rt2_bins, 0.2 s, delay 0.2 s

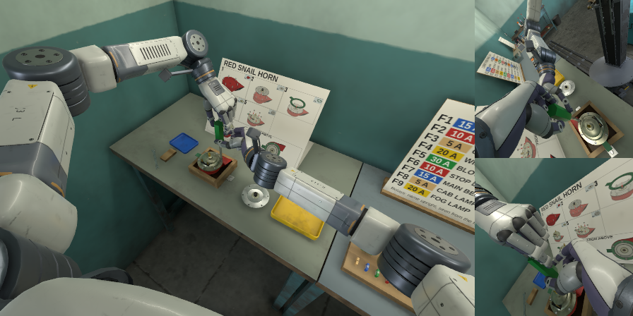R 577 290 164, 0 95 -31, 100 0 0, 13, tips 15 25 124, 15 61 126, 6 45 63, -10 42 56, -22 42 50. L 574 293 207, 1 0 -100, 33 95 0, 24, tips 15 -20 124, 15 -74 125, 7 -43 74, -10 -40 66, -22 -39 60. Base. Head 24 48. Camera 122 32 643, 61 27 -74, 41 -91 0

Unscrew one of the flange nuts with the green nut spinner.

0 128 128 128 128 128 128 255 128 128 128 128 128 128 128 128 128 128 128 128 128 128 128 128 129 128 127 128 48 190 128 128 128 128 128 128 128 128 128 128 128 128 128 128 128 128 128 128 128 128
